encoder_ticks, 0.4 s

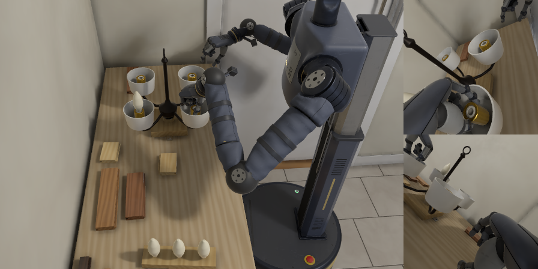R joints -29 24 35 131 79 -55 -40, 392 -324 963, 47 24 -85, 76 38 53, 32, tips 15 14 124, 15 79 126, 6 44 74, -10 40 66, -21 39 60. L joints 46 30 -51 126 48 -86 23, 434 28 996, 0 0 -100, -67 75 0, 7, tips -2 -32 124, 30 -62 126, 7 -45 70, -10 -42 61, -21 -41 56. Torso joints 737. Base. Camera 390 1093 1894, 2 -72 -69, -100 -3 0
1718,2318,2449,3538,2942,1421,1590,32,15,14,124,15,79,126,6,44,74,-10,40,66,-21,39,60,2572,2387,1469,3477,2594,1066,2314,7,-2,-32,124,30,-62,126,7,-45,70,-10,-42,61,-21,-41,56,737,0,0,2048

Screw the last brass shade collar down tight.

1718,2318,2450,3538,2942,1421,1590,32,15,14,124,15,79,125,6,44,75,-10,40,66,-21,40,60,2572,2387,1469,3477,2594,1066,2313,15,0,-25,124,30,-69,125,7,-45,70,-10,-42,61,-22,-41,56,737,0,0,2048
